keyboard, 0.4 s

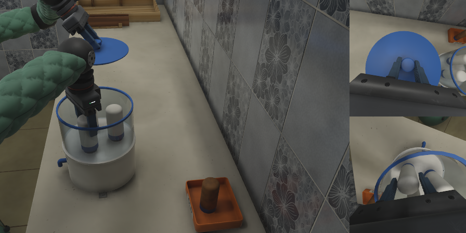R -220 560 725, 1 100 1, -63 0 78, 57. L -246 461 1052, 59 81 2, 3 1 -100, 33. Base. Camera 769, 2 58 81, 100 -3 0

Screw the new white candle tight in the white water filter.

R> w1 x48 L> x32
